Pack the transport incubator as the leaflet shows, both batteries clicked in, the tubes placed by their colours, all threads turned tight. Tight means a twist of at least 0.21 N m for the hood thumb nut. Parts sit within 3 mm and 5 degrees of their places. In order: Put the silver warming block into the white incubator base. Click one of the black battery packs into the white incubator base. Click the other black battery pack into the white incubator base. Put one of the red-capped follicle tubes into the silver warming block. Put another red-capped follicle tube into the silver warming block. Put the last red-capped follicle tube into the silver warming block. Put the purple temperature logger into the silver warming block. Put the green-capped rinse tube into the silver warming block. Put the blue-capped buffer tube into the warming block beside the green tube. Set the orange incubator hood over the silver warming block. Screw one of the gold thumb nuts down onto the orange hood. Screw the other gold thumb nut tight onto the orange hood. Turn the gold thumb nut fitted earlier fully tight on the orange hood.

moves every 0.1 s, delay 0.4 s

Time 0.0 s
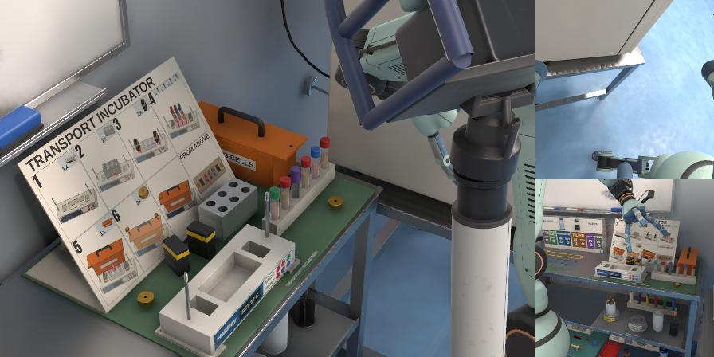C537 R583686537576561522529498404142t500418647i571541647m429541647e575605459

hold
B503498502
B511492509
B521485517
B531478524
B538473529
B543470533
B544470534
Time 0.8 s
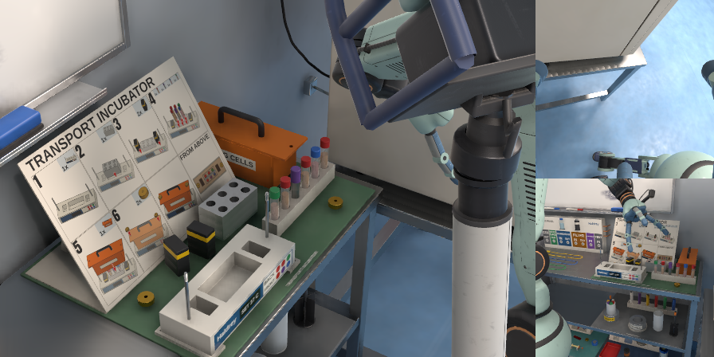C537 R581686540576561523531498405142t500418647i571541647m429541647e575605461

B542471533
B537474529
B530479524
B520486516
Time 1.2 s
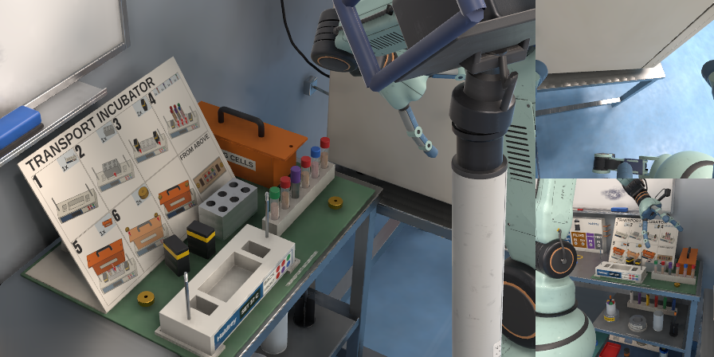C537 R571686560573561530539498408142t500418647i571541647m429541647e573605479

B510493508
hold
hold
hold
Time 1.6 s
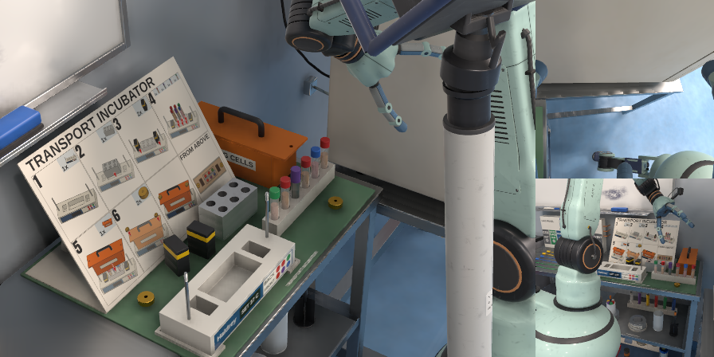C537 R561687578571561535546498411142t500418647i571541647m429541647e569605498

hold
hold
hold
hold
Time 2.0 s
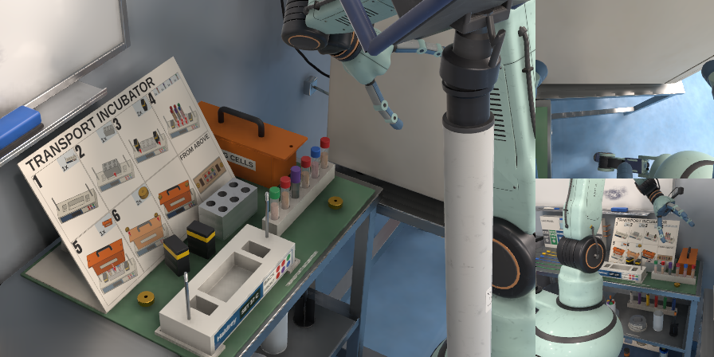C537 R560686578570561536547498412142t500418647i571541647m429541647e568605501

R488508502500504505500t500508500i493496500m507496500
R476516504500509510500t500512500i490494500m510494500
R467522505500512512500t500511500i490495500m510495500
R463525506501514514500t500508499i491495499m509495499
R461526506501515516500t500506500i491495500m509495500
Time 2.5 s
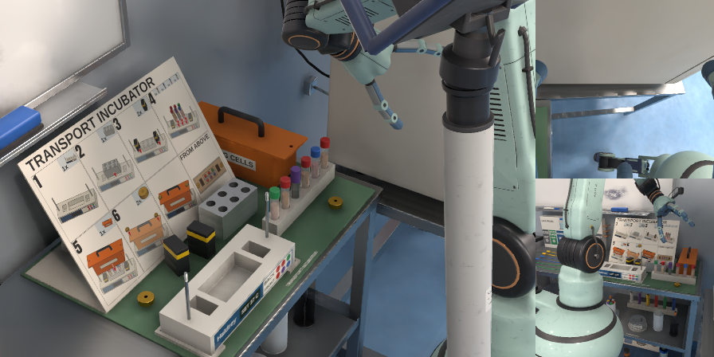C537 R560686579570561536547498412142t500418647i571541647m429541647e568605501

R461526506500515517500t500505500i491494500m509494500
R460527506500516517500t500506500i490494500m510494500
R460527506500516516500t500507500i491494500m509494500
R460527506500516517500t500508500i496498500m504498500
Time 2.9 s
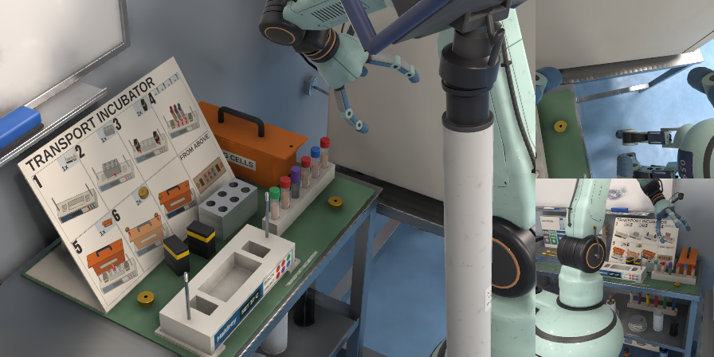C537 R547695580564573525531506405120t500432647i559534647m441534647e560610509

R460527506500515517500t500508500i496498500m504498500
R461527506500515516500t500505500i499500500m501500500
R461528506500516516500t500504500i488493499m512493499
R461528506500516516500t500501500i499499500m501499500
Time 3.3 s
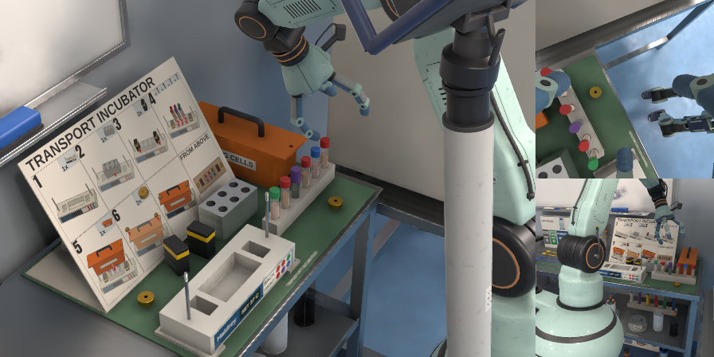C537 R527709583547588510503510401094t500440647i546526647m454526647e551618520

R461529506500517517500t500503500i496498500m504498500
R462530506500517517500i504503500m496503500
R464530506500517516500i503502500m497502500
R469529506499515515500
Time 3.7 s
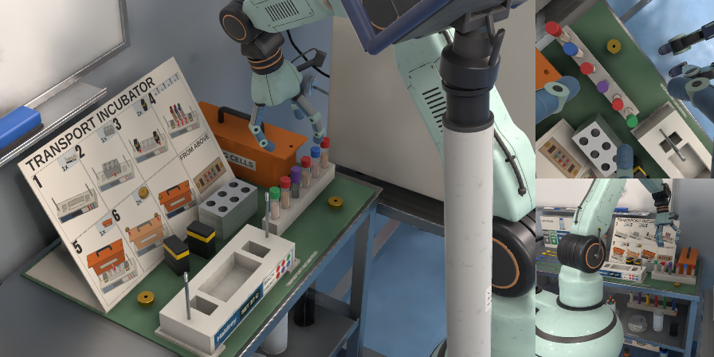C537 R509721585527596502477508403080t500447647i540523647m460523647e545625527

R474528504499514513500
R482525502500510510500
R490522500500506506500
R496512500
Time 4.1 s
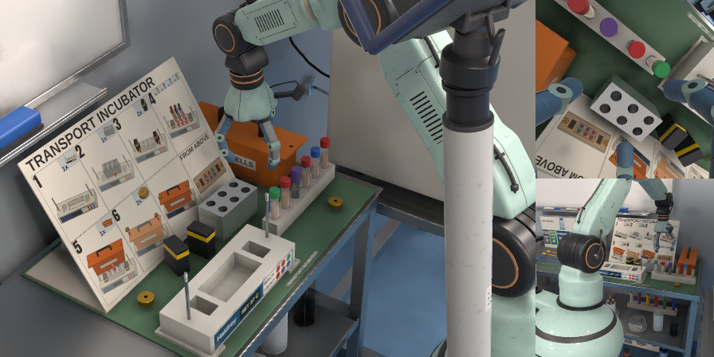C537 R492734587505600497453500412083t500450647i542525647m458525647e540632533

R499505500
R500500500
hold
hold
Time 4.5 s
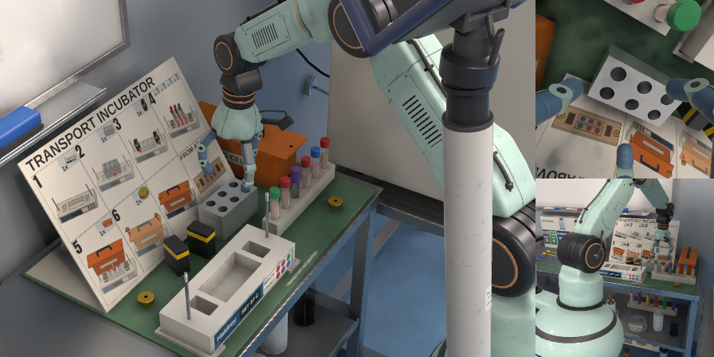C537 R485744588493600496443493418084t500450647i543525647m457525647e539636535

hold
R500506500
R500513500501499501500
R499522500
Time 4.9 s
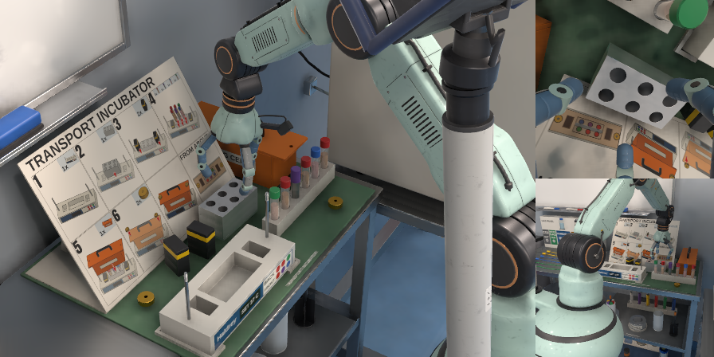C537 R485745588492600496442493419084t500450647i543525647m457525647e538636535

R498528499
R499523499
R500513500
R500505500
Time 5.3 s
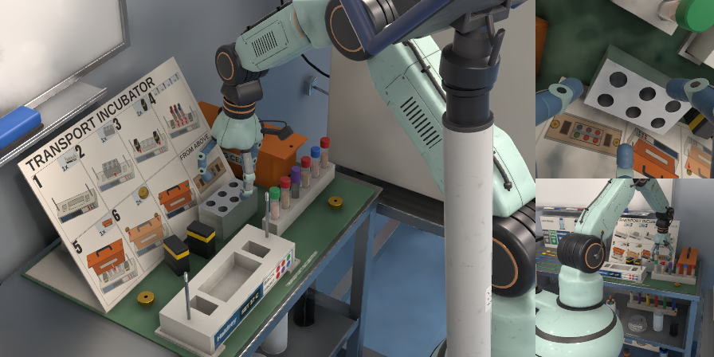C537 R484749588492600497443493418084t500450647i543525647m457525647e538637536

R500502500
hold
hold
R498500498
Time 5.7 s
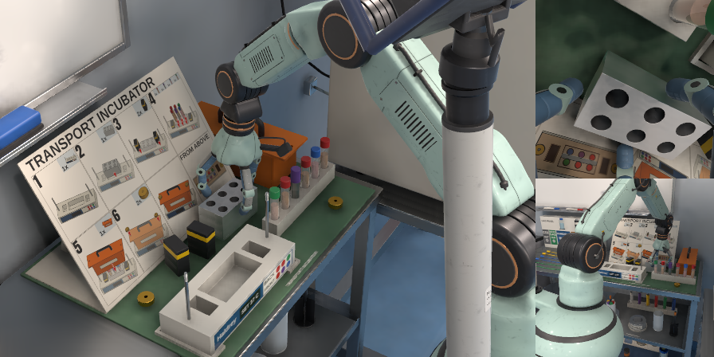C537 R484757588492600497443493418084t500450647i543525647m457525647e536641538

R497500496t500505500i496497500m504497500
hold
R499500499t500501500i496497500m504497500
Ri496498500m504498500
Ri495498500m505498500
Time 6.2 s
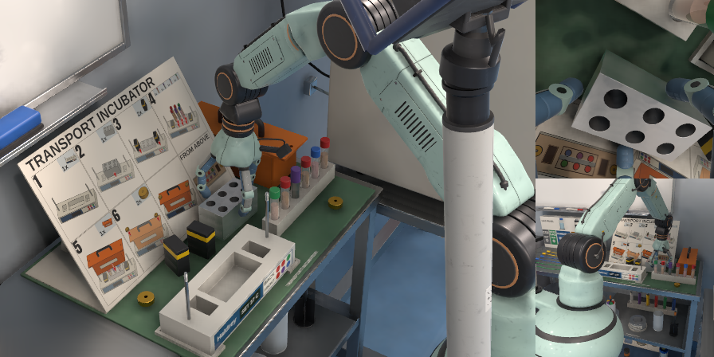C537 R483757587492600497443493418082t500451647i543525647m457525647e535642538

Ri500501500m505498500
Rt500501500i500501500m504497500
Rm504497500
Rm505497500
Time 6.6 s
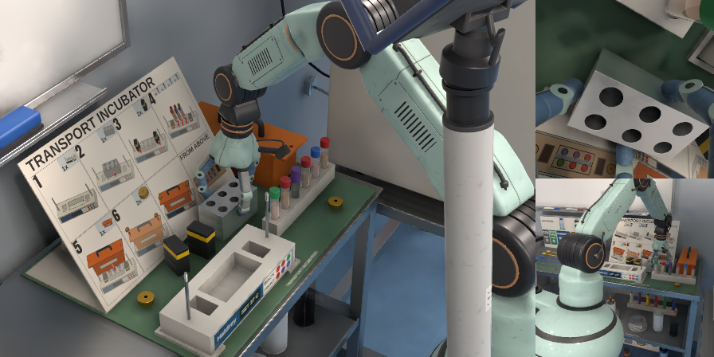C537 R483757587492600497443493418076t500450647i539522647m462522647e535641538

Rm505497500
Rt500506499i492496499m507496498
Rt500520496i476486493m522488491
Rt500532491i462479483m535480481
Rt500535489i459477480m538479477
Rt500534490
hold
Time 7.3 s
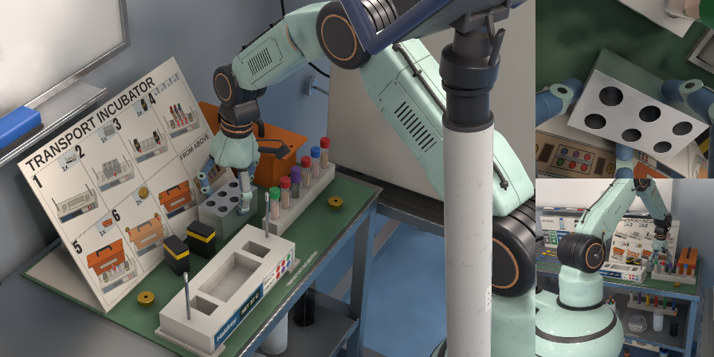C537 R483757587492600497443493418071t500450647i539522647m468518647e535641538

Ri460479480
Rm538481478
hold
R500497499
R500488499
R501477499
R505466495499499501500t500527491i458481479m539481477
R508459490497498502500t500521493i457482479m540482476
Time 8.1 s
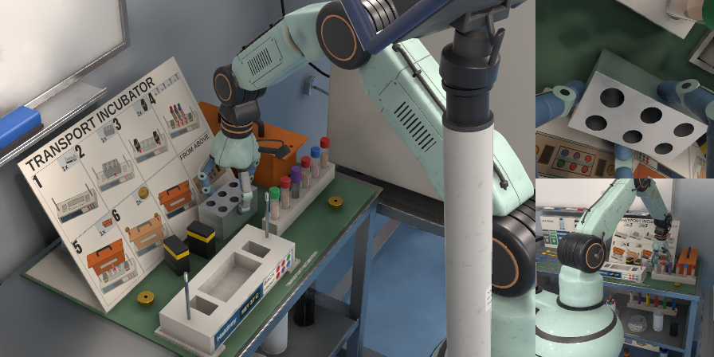C537 R483758587492600497443493418065t500454646i537519646m470516646e535642538

R507460482497498503500
R504468474i457484479m541483476
R500477463498498501500
R497484456i457485479m541484476
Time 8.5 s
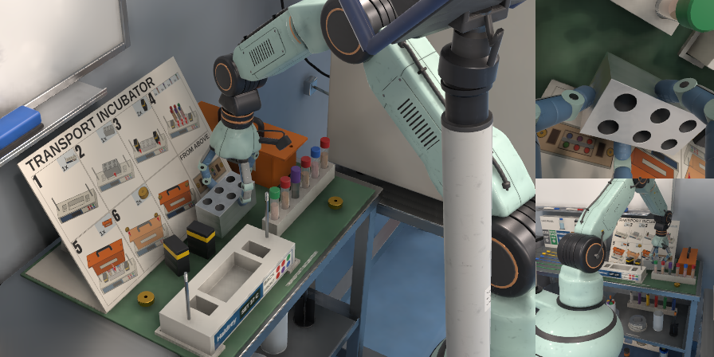C537 R485748585491600496444492418058t500463645i537517646m470515646e539634534

R495490452499498500500
R495493450i456485478m542485475
R499497450499499500500
R502499451499499500500t500520494
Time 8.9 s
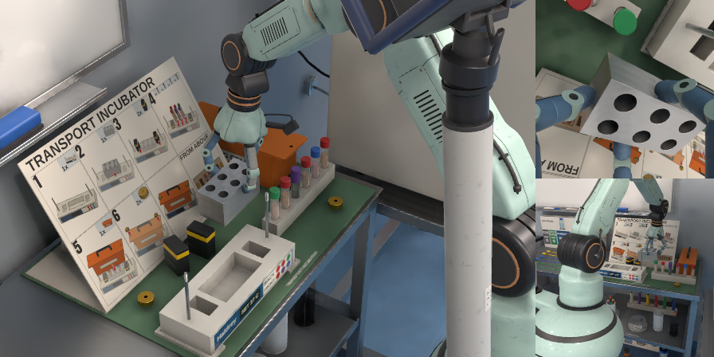C537 R486736572489599494446489416058t500463645i536518646m469514646e544624524

R506502457
R508506462t500519494i456485478m542486476
R507511475
R504513487498500500500
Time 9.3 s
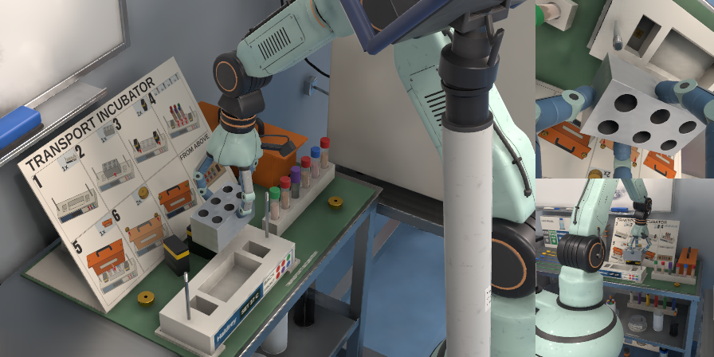C537 R484735551489599494448489415058t500463645i536518646m469515646e546617513

R502508495t500518495i456486478m542487476
R501501499
hold
Rt500517495i456487478m543487476
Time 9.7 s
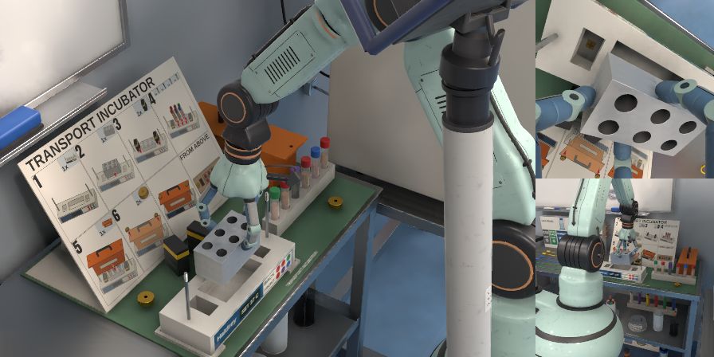C537 R487738537489599494448490415058t500463645i536518646m469515646e547615510

R500498501498500501500
R501502502495499502500t500516496i456487479m543488477
R502504502493498503500
R502502502495498502500t500515496i455488479m543488476
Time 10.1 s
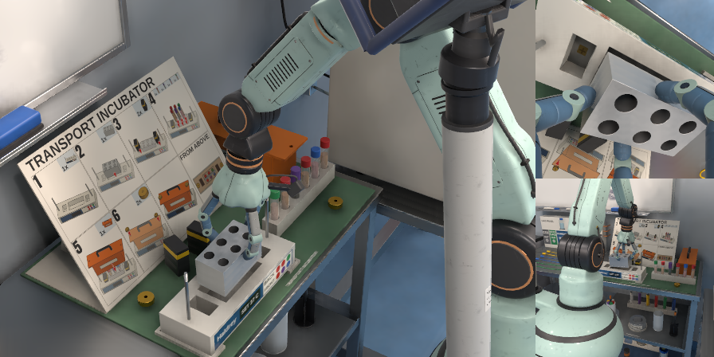C537 R487741536490599493448489415058t500463645i536518646m469515646e546616510

Ri455488478m544488475
Rt500514496m544489476
Ri456488479
Rm544490476
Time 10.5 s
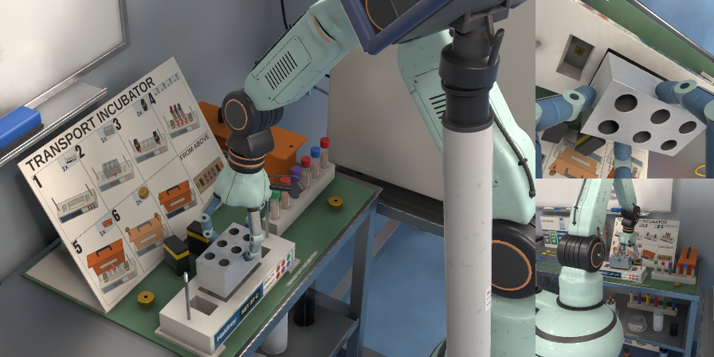C537 R487742537487598487450483415058t500463645i536519646m469515646e546617512

Rt500513496i456489479
R501498499
R501498499499500500500i455489479
Rt500512497m544490476
Ri455490479
Rt500511497m544491476
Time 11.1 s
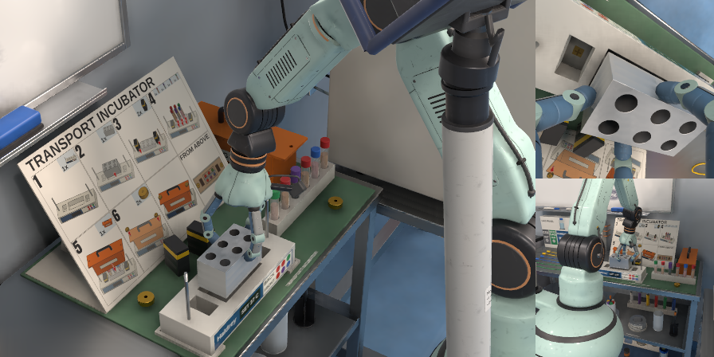C537 R487743537487598486450481415058t500463645i536519646m469516646e545617513

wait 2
R501498500t500510498m545491476
R501500500
R500503500
R500504500
R500503500
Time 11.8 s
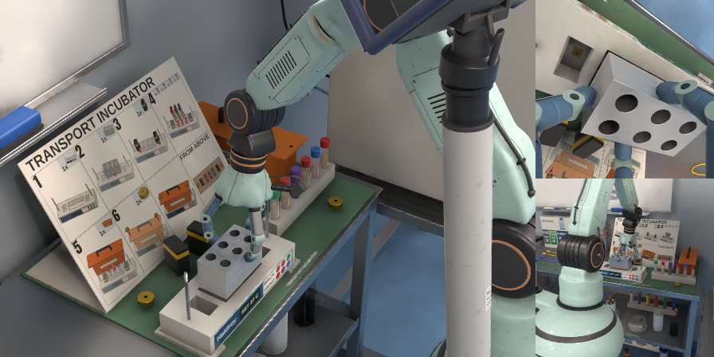C537 R488743536488598486450481415059t500463645i536519646m469516646e545618513

R501502500
hold
hold
hold
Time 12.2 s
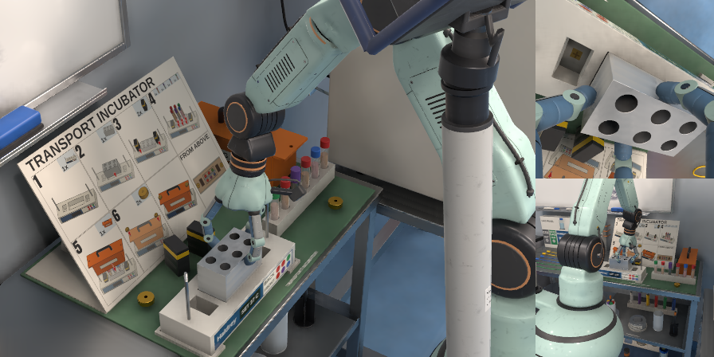C537 R487745537487598486450481415059t500463646i536519646m469516646e544619514

R501503500
R501508500
R501510500
R501509500
R501506499
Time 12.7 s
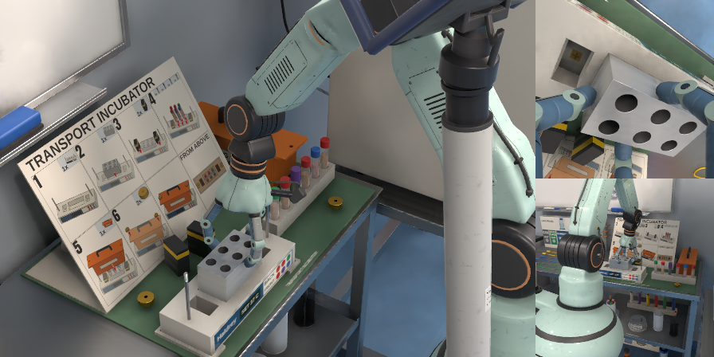C537 R488746537487598486450481415059t500463646i536519646m469516646e544619514

R501506499t500507498i463489484m537490482
Rt500502500i487496498m513496497
Rt500499500i501501500m499501500
Rt500497500i503502500m498502500
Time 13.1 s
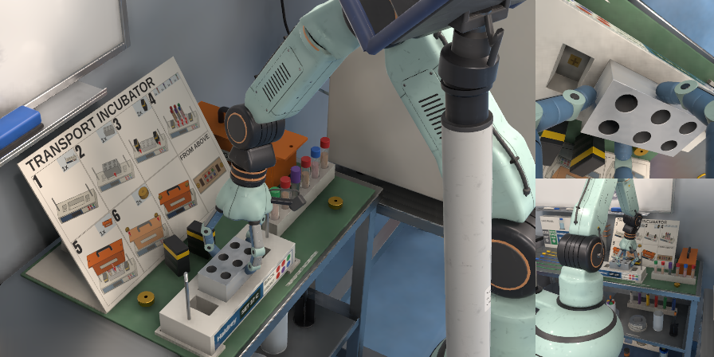C537 R488751537487598486450481415059t500463646i536519646m469516646e541621516

R500500500t500495500i504503500m497503500
Rt500492501i506504500m492507500
Rt500495501i503503500m492508500
Rt500496501i500501500m495505500
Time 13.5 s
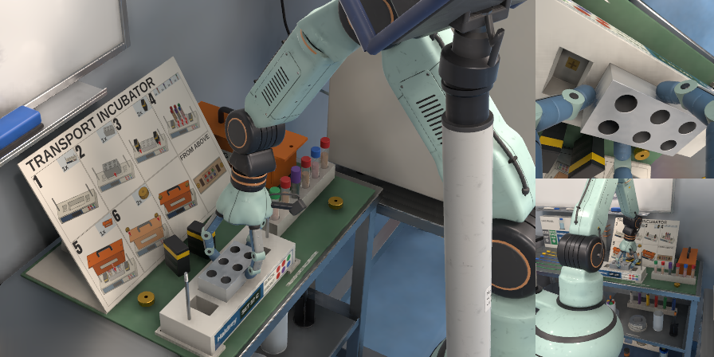C537 R488752537487598486451481415061t500462646i537519647m467516647e540622516

Rm499501500
hold
hold
R500490500m501500500
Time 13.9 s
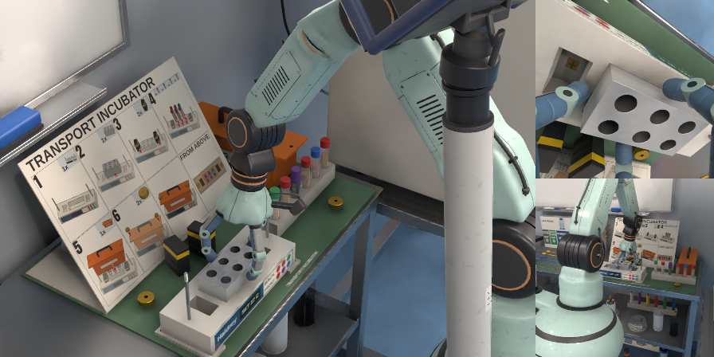C537 R488752536487598485450481415076t500455646i542523647m460522647e540622517

R499481500
R494480501501504499500
R486483503502510497500t500506500i495497500m505497500
R475485508502516496500t500512500i489494500m510494500
R465487513502522495500t500512500m510494500
